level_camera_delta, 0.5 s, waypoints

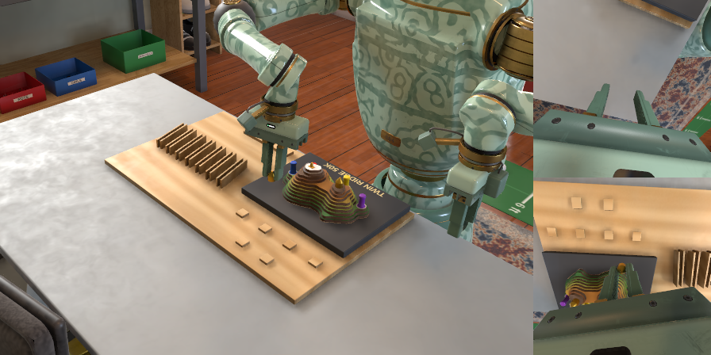R 31 645 975, -5 100 -7, -87 -1 50, 15. L 345 611 785, 0 100 0, 66 0 75, 44. Base. Camera 755, 2 56 83, 100 -3 0

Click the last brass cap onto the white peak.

R579478542501500499485 L500500500500500500500 B500500500
